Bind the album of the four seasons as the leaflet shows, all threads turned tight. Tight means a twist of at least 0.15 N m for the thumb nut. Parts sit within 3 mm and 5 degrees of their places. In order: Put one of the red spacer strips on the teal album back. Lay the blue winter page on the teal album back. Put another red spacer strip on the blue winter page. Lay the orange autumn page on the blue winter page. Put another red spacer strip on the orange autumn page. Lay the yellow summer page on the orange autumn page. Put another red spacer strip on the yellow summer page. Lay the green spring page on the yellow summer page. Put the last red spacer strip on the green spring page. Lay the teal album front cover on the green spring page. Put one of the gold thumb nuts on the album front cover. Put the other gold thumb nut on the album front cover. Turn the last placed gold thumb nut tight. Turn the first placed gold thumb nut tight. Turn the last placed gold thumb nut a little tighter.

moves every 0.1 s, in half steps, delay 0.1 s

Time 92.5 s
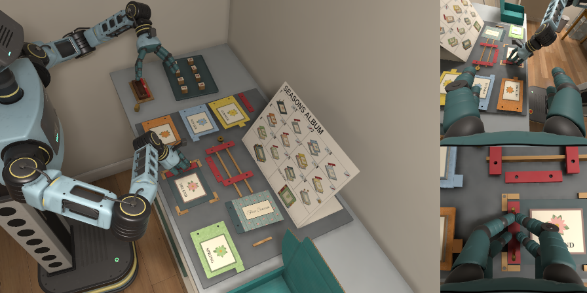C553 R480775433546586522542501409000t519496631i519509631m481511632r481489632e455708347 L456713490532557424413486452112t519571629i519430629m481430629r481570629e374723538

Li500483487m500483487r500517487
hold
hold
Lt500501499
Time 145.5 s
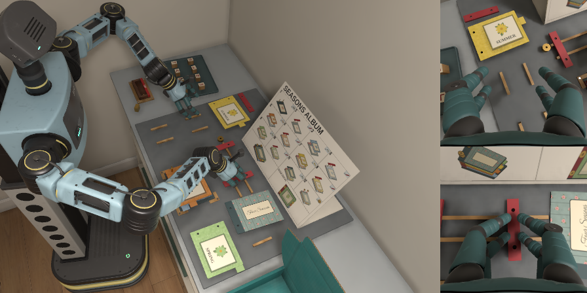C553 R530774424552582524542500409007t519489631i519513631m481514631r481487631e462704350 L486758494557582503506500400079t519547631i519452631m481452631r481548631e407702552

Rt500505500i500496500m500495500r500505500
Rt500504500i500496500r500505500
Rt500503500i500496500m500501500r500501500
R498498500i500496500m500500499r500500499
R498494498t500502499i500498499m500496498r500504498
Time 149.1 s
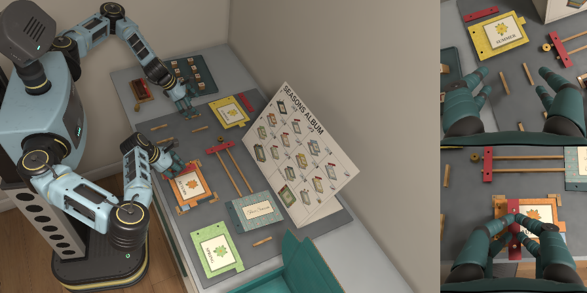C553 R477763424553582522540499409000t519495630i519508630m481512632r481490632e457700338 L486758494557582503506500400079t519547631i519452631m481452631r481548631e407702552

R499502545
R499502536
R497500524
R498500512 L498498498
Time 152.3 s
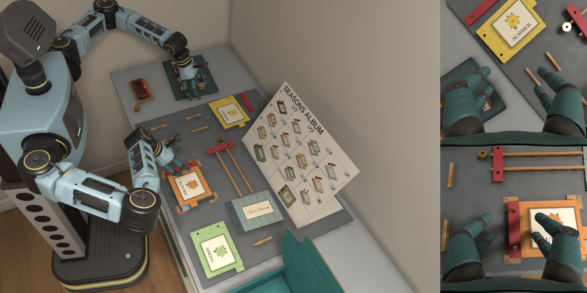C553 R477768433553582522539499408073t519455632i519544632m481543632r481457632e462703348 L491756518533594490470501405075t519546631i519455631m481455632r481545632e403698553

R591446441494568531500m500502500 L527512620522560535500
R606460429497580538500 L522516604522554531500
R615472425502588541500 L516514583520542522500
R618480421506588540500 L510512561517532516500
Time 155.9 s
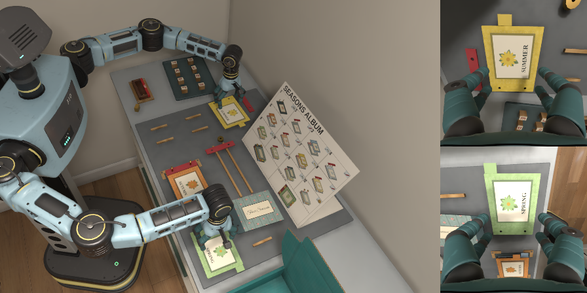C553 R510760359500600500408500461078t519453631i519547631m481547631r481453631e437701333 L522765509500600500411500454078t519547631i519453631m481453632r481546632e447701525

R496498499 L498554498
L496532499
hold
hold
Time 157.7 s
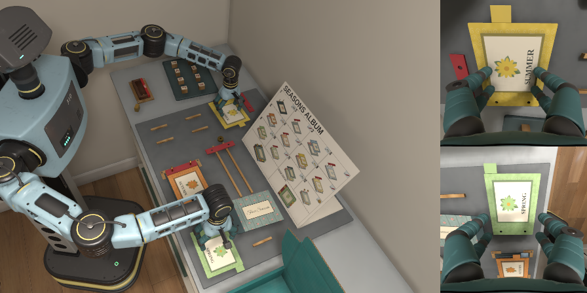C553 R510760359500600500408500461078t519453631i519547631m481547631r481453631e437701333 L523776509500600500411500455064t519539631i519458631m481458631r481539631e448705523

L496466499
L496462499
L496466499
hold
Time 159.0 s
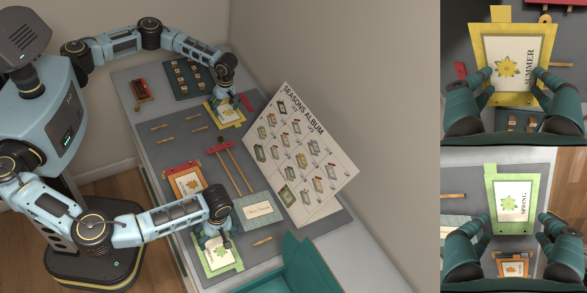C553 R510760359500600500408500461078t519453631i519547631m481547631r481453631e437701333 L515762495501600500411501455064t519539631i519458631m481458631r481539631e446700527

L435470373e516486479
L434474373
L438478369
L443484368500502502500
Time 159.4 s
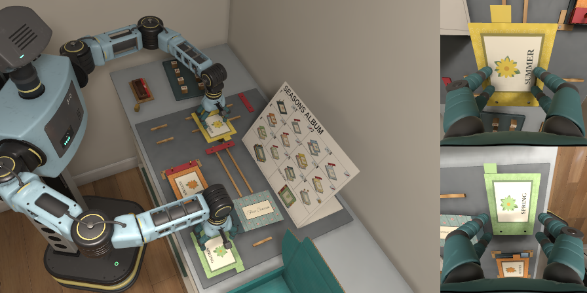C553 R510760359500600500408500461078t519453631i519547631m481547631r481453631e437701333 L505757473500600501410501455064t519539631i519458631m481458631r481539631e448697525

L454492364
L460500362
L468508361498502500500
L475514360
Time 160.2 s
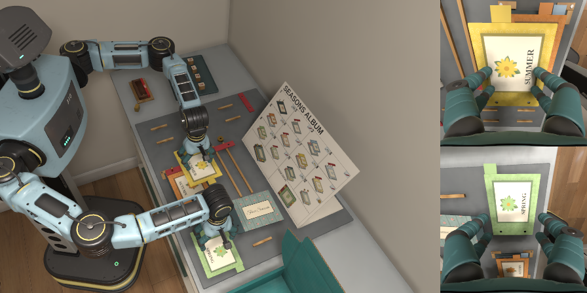C553 R510760358500600500408500461078t519453631i519547631m481547631r481453631e437701333 L492758426499600501410500457064t519539631i519458631m481458631r481539631e460699494

L489532433
L493534464
L498524487
hold
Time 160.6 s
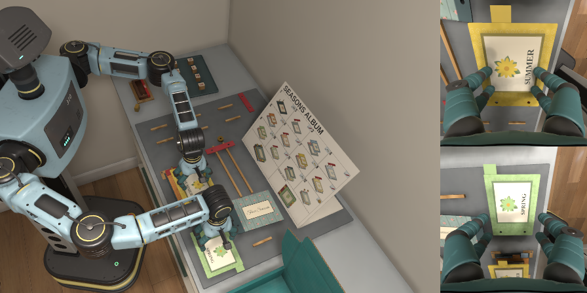C553 R510760358500600500408500461078t519453631i519547631m481547631r481453631e437701333 L490764411499600502410500457064t519539631i519458631m481458631r481539631e461702481

L498504502498500498500
L498500502
hold
hold
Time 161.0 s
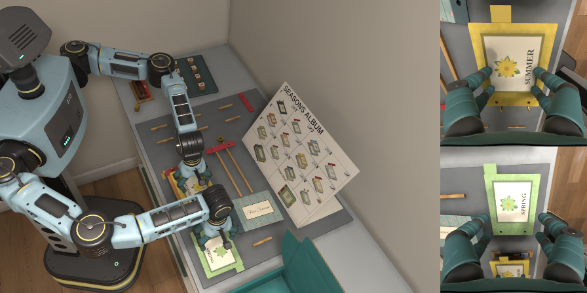C553 R510760358500600500408500461078t519453631i519547631m481547631r481453631e437701333 L490766411500600501409500458064t519539631i519458631m481458631r481539631e460703480

hold
L499498504
L499498506
hold
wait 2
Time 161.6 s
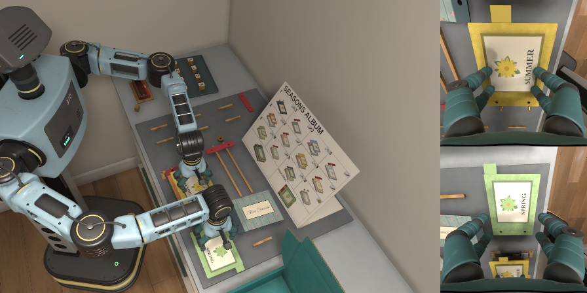C553 R510760358500600500408500461078t519453631i519547631m481547631r481453631e437701333 L490766411500600501409501457064t519539631i519458631m481458631r481539631e460703481

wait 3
L487500514
L478500526
L473500535
L472500537
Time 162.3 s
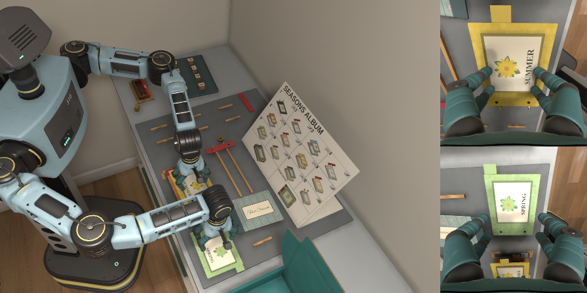C553 R510760358500600500408500461078t519453631i519547631m481547631r481453631e437701333 L489766414500600501409501457064t519539631i519458631m481458631r481539631e461703483

L476500530e500490529
L484500521e500490518
L490498510e501494506
L495498505e500500500
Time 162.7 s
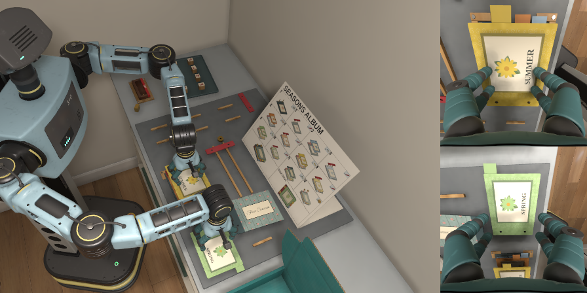C553 R510760358500600500408500461078t519453631i519547631m481547631r481453631e437702333 L485766418501600501409501458064t519539631i519458631m481458631r481539631e461701490

L498500502e498504500
L498502502
L498506502
L498506502
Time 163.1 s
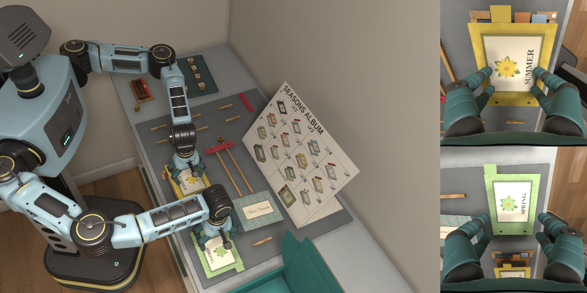C553 R510760358500600500408500461078t519453631i519547631m481547631r481453631e437701333 L485766419500600501409501458064t519539631i519458631m481458631r481539631e460701490

L498508502
L498508502
L498508500
L500506500
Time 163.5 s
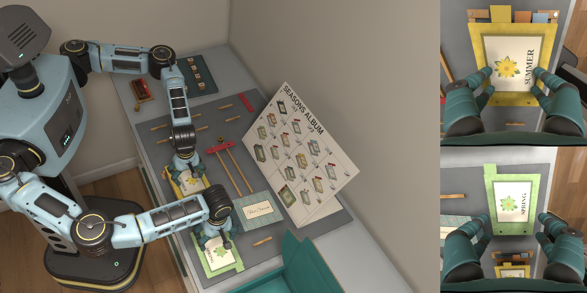C553 R510760358500600500408500461078t519453631i519547631m481547631r481453631e437701333 L485768419500600501409501457064t519539631i519458631m481458631r481539631e460702490

L500506500
L500504502
L499502504
L497502504
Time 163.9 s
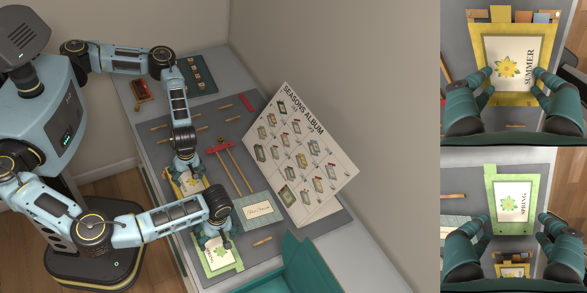C553 R510760358500600500408500461078t519453631i519547631m481547631r481453631e437701333 L485769418500600501409501458064t519539631i519458631m481458631r481539631e460703490

hold
L494500501
L496500501
L496502499
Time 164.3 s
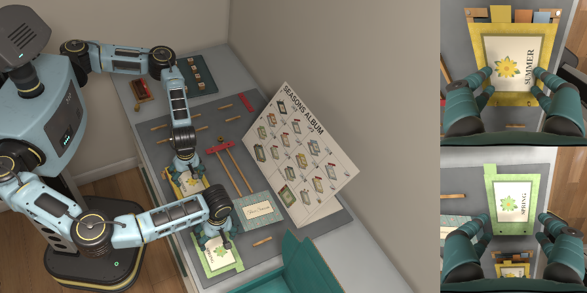C553 R510760358500600500408500461078t519453631i519547631m481547631r481453631e437701333 L485769419500600501409501457064t519539631i519458631m481458631r481539631e460703490

L498504500
L500506500
L500508502
L500510502
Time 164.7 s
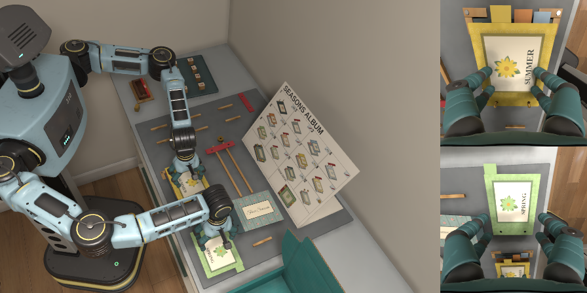C553 R510760358500600500408500461078t519453631i519547631m481547631r481453631e437701333 L485770418500600501409501458064t519539631i519458631m481458631r481539631e460703490

L498510502
L498510502
hold
hold
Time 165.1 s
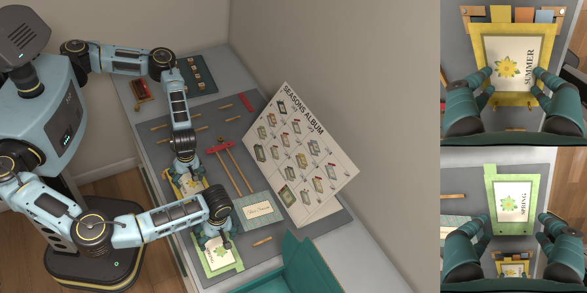C553 R510760358500600500408500461078t519453631i519547631m481547631r481453631e437701333 L485772419500600501409501457064t519539631i519458631m481458631r481539631e460704489

hold
Li500529495m500529495r500472494
Lt500491500i500519499m500518499r500483499
Lt500509502i500497502m500497502r500506502
L498494502t500519501i500482500m500481500r500521500
L499476504t500524499i500477499m500477499r500524499
L502456509498498500500t500520498i500481498m500481498r500525497
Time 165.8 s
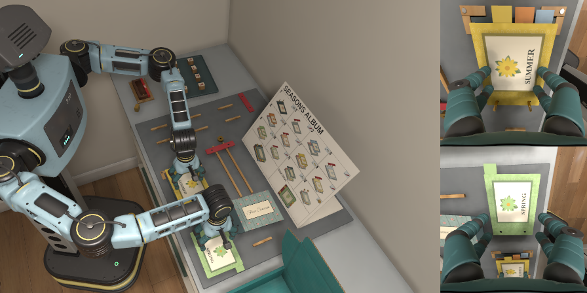C553 R510760358500600500408500461078t519453631i519547631m481547631r481453631e437701333 L485772419500600501409501457083t519550633i519451633m481451633r481548633e460704490

L517442536495486497500t500508498i500491498m500491498r500511498
L535444568491472494500m500498499r500502499
L552454600487460491500t500498500r500498500
L558464618484454489500
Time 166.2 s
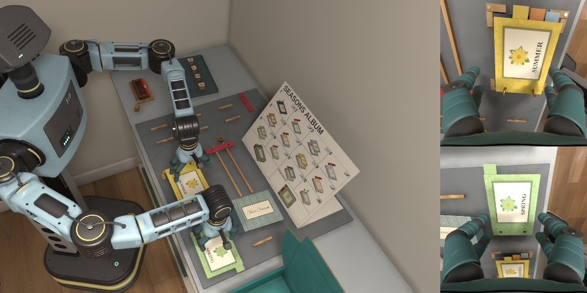C553 R510760358500600500408500461078t519453631i519547631m481547631r481453631e437701333 L489763425503600497414501449109t519563630i519438631m481438631r481563631e460701496

L563470627484450487500
L565474627484448487500
L565478627487448485500
L565480625487448483500
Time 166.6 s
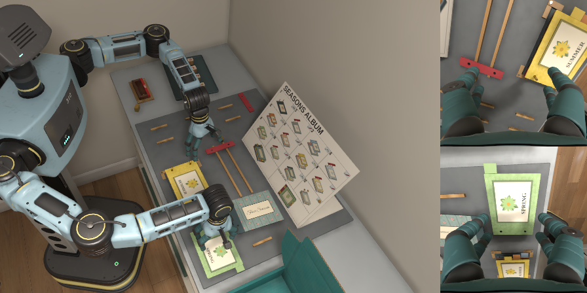C553 R510760358500600500408500461078t519453631i519547631m481547631r481453631e437701333 L501758447512599489434500425108t519562631i519438631m481438631r481562631e453699515

L565484625489448482500
L565486625491448482500
L565490625494448480500
L565492625494448478500
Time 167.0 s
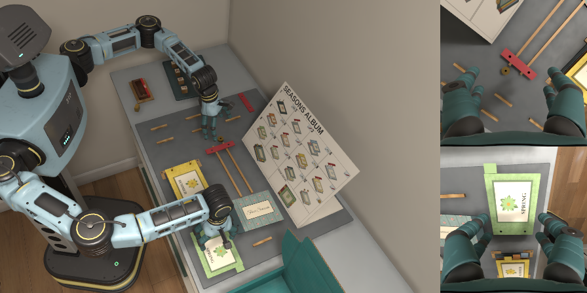C553 R510760358500600500408500461078t519453631i519547631m481547631r481453631e437701333 L513755469526596489460500408108t519562631i519438631m481438631r481562631e445699528

L565496625496448479500
L565498625496448479500e477500522
L565502623498448477500e485500513
L566504621500446478500e495500505
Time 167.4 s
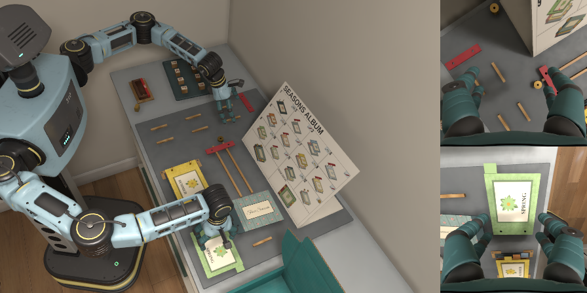C553 R510760359500600500408500461078t519453631i519547631m481547631r481453631e437701333 L525754491540592496491499400108t519562631i519438631m481438631r481562631e439699534

L565508623505446476500
L564510619504448478500
L560510610506452479500
L552512596506458481500
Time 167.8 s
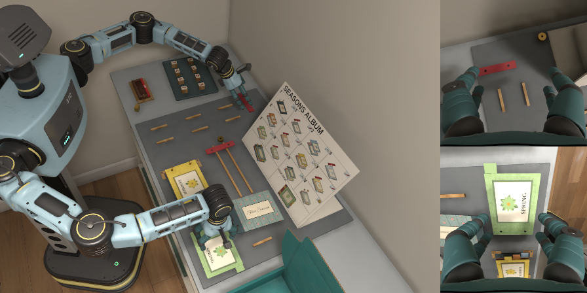C553 R510760359500600500408500461078t519453631i519547631m481547631r481453631e437701333 L537756513550586511523499403108t519562631i519438631m481438631r481562631e438700535

L539518571507468485500
L526524546506480491500
L512518521503490495500
hold
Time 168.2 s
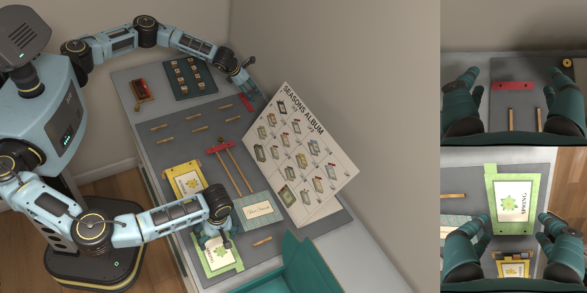C553 R510760359500600500408500461078t519453631i519547631m481547631r481453631e437701333 L544759526553581523540500409108t519562631i519438631m481438631r481562631e441702532

hold
hold
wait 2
L497498495
L497498495
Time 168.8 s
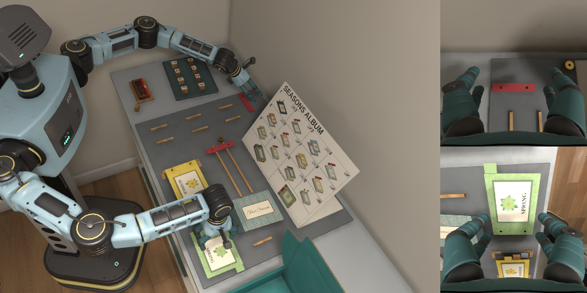C553 R510760359500600500408500461078t519453631i519547631m481547631r481453631e437701333 L544760526554581524541500409108t519562631i519438631m481438631r481562631e441702532

L497498495
hold
hold
hold
L500518498
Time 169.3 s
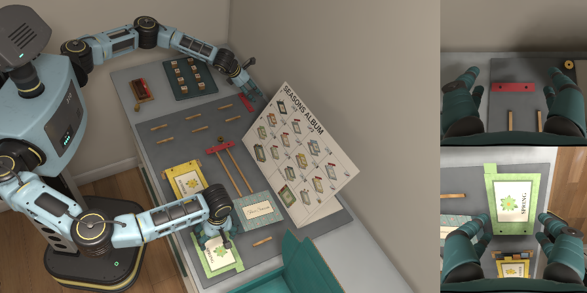C553 R510760359500600500408500461078t519453631i519547631m481547631r481453631e437701333 L544760526554581524541500409108t519562631i519438631m481438631r481562631e441702532

L500540498
L502562498
L500570498
L500564500
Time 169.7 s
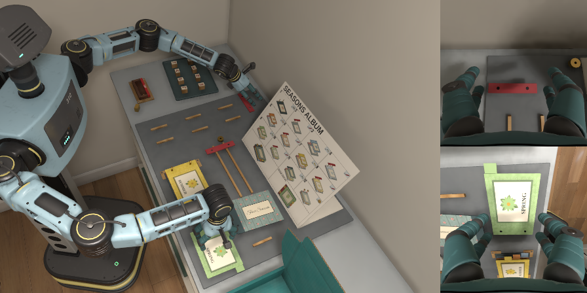C553 R510760359500600500408500461078t519453631i519547631m481547631r481453631e437701333 L545768526554581524541500409108t519562631i519438631m481438631r481562631e442705530

L496550499
L496528499
L496512497
hold
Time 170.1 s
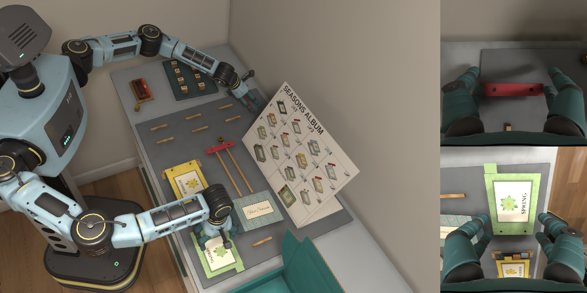C553 R510760359500600500408500461078t519453631i519547631m481547631r481453631e437701333 L545776526554581524541500409108t519562631i519438631m481438631r481562631e443708528

hold
Lt500493500i500507500m500507500r500494500
Lt500487500i500513500m500513500r500488500
Lt500488500i500513500r500488500
Lt500495500i500506500m500511500r500489500
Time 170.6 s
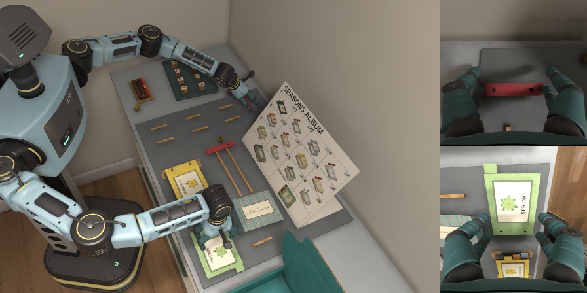C553 R510760359500600500408500461078t519453631i519547631m481547631r481453631e437701333 L545776526554581524541500409096t519556631i519443631m481442631r481558631e444709528

Lt500496500i500505500m500499500r500499500
Li500505501m500507502r500493502
Lt500493501i500511501m500513502r500487502
Lt500490501i500515501m500520502r500481502
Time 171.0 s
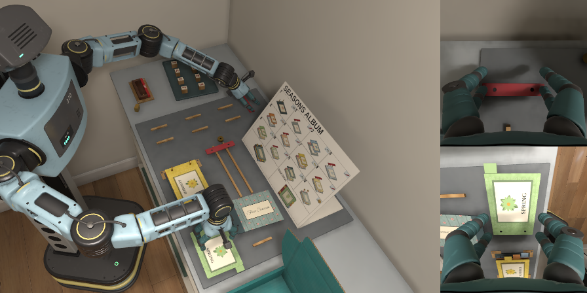C553 R510760359500600500408500461078t519453631i519547631m481547631r481453631e437701333 L545776526554581524541500409081t519548631i519451631m481445630r481554631e444709528

hold
Lt500495500
L498498500t500507499i500490499m500509500r500491500
L498494500m500510500r500490500
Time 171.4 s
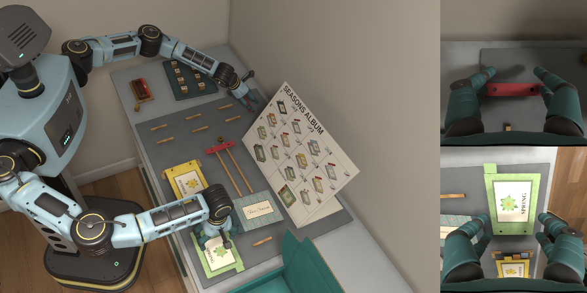C553 R510760358500600500408500461078t519453631i519547631m481547631r481453631e437701333 L545776526554581524541500409058t519539632i519465632m481445631r481554631e444709528

L498488500m500512500r500488500
L498478500m500513501r500487501
L496470499m500515501r500485501
L498462498m500516501r500484501
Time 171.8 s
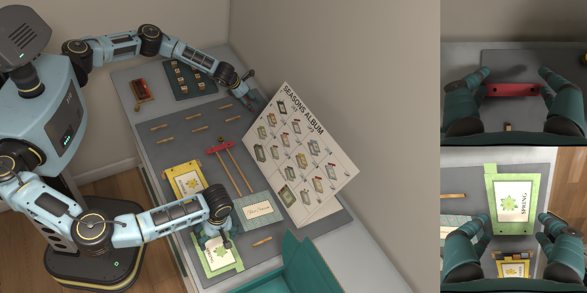C553 R510760359500600500408500461078t519453631i519547631m481547631r481453631e437701333 L545775526554581524541500409077t519547631i519454631m481445630r481555630e443708528

L498462500m500518501r500482501
L498474500m500519501r500481500
Lm500521501r500480500
Lm500522500r500478500
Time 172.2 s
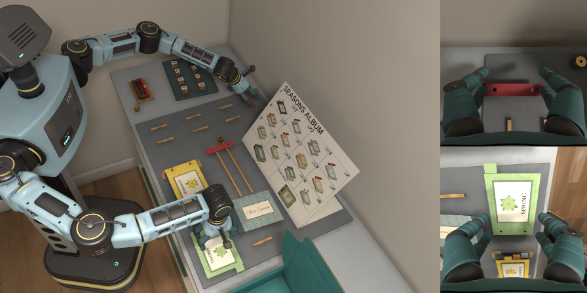C553 R510760359500600500408500461078t519453631i519547631m481547631r481453631e437701333 L545769526554581524541500409078t519547631i519453631m481445630r481555630e443706529

Lm500524500r500477500
Lm500525500r500475500
L496494497m500527500r500474500
L490482490502504500500m500528500r500472500
L480470478500510500500m500529500r500471500
L463464452500522500500m500531500r500469500
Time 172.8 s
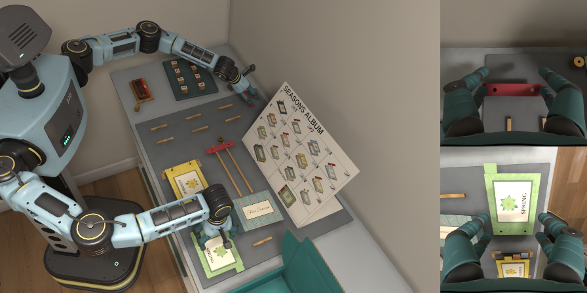C553 R510760359500600500408500461078t519453631i519547631m481547631r481453631e437701333 L545768525554581524541500409078t519547631i519453631m481446630r481555629e442705530

L445466428500536500500m500532499r500468500
L429468406500546500500m500534499r500466499
L417468394500554500500m500535499r500465499e451480541
L412472387498558500500m500536498r500463499e457482534
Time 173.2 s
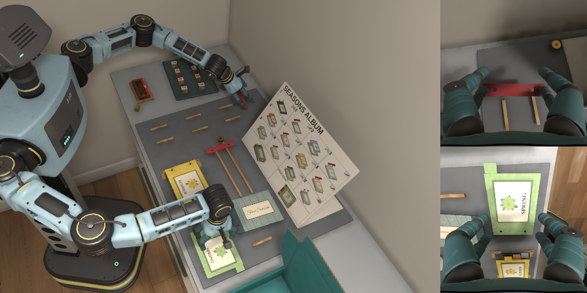C553 R510760359500600500408500461078t519453631i519547631m481547631r481453631e437701333 L537762515557581514524500403078t519547631i519453631m481446630r481555630e436703536

L411474384498558502500m500538498r500462498e462486527
L411480382498558502500m500539498r500460498e471488521
L412482381500560502500m500540497r500459497e479492514
L412488381500560502500m500542497r500458497
